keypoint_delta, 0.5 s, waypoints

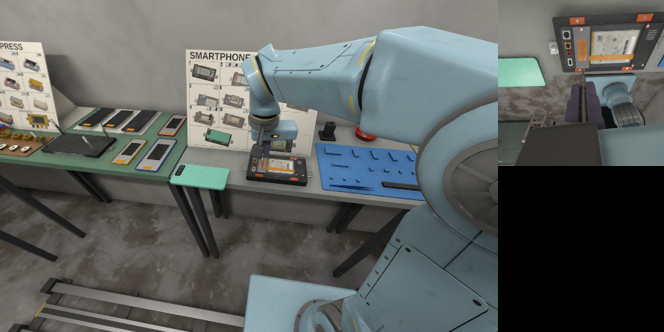R 33 326 364, 0 100 1, 100 0 4, 7. Base. Head 8 46. Camera 426, 0 72 70, 100 0 0

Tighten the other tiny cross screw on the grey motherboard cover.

R498508501510500505496500494 B500500500
